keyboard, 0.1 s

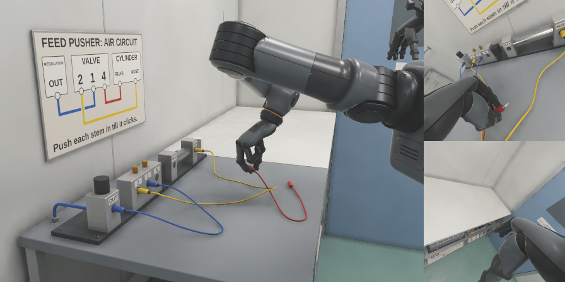R 631 51 1257, 0 100 0, -14 0 99, 96, tips 17 -13 122, 29 106 124, 6 107 125, -18 107 121. L 115 348 1007, 10 99 5, 93 -11 36, 6, tips 16 -34 123, 24 -58 124, 6 -57 124, -14 -42 56. Base. Camera 430, 0 26 97, 100 0 0

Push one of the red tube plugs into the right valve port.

L> a16 f1 s8 i1 q7 l1 x6
